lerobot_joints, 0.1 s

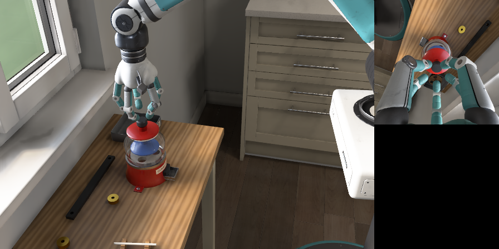R joints 2 33 87 0 60 29, 655 -18 216, 0 0 -100, 85 -52 0, 41, tips 0 -29 146, 26 -9 145, 17 22 145, -17 23 145, -28 -8 146. Torso joints 654. Base. Camera 384 862 801, 14 -81 -57, -99 -14 -4
{"j1.pos": 1.9, "j2.pos": 32.9, "j3.pos": 87.0, "j4.pos": 0.2, "j5.pos": 60.2, "j6.pos": 29.3, "grip.pos": 26, "thumb_x.pos": 0.0, "thumb_y.pos": -29.4, "thumb_z.pos": 145.9, "index_x.pos": 26.2, "index_y.pos": -9.4, "index_z.pos": 144.9, "middle_x.pos": 16.7, "middle_y.pos": 22.2, "middle_z.pos": 145.3, "ring_x.pos": -16.7, "ring_y.pos": 22.7, "ring_z.pos": 145.4, "little_x.pos": -27.5, "little_y.pos": -8.1, "little_z.pos": 145.9, "t1.pos": 654.1, "forward.pos": 0.0, "left.pos": 0.0, "turn_left.pos": 0.0}

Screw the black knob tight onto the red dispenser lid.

{"j1.pos": 2.0, "j2.pos": 30.6, "j3.pos": 84.9, "j4.pos": 0.2, "j5.pos": 64.7, "j6.pos": 29.3, "grip.pos": 40, "thumb_x.pos": 0.0, "thumb_y.pos": -41.4, "thumb_z.pos": 145.9, "index_x.pos": 39.2, "index_y.pos": -12.4, "index_z.pos": 146.0, "middle_x.pos": 24.7, "middle_y.pos": 33.2, "middle_z.pos": 146.3, "ring_x.pos": -24.7, "ring_y.pos": 33.6, "ring_z.pos": 146.4, "little_x.pos": -39.5, "little_y.pos": -12.1, "little_z.pos": 145.9, "t1.pos": 654.1, "forward.pos": -0.2, "left.pos": 0.0, "turn_left.pos": 0.0}
